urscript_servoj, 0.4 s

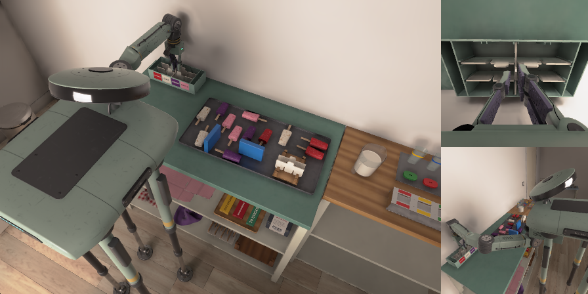R joints -55 106 89 64 -104 -99 -11, 807 231 89, -1 0 -100, -1 100 0, 15. Torso joints 618. Base. Camera -288 -557 1124, 55 26 -79, 45 -89 2
servoj([-0.9583, 1.8488, 1.5464, 1.1217, -1.8140, -1.7196, -0.1893])
rq_move(223)
set_torso([0.618])
set_base([0.000, 0.000, 0.0000])

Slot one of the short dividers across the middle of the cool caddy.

servoj([-0.9599, 1.8475, 1.5468, 1.1199, -1.8121, -1.7191, -0.1856])
rq_move(237)
set_base([0.000, 0.000, 0.0003])
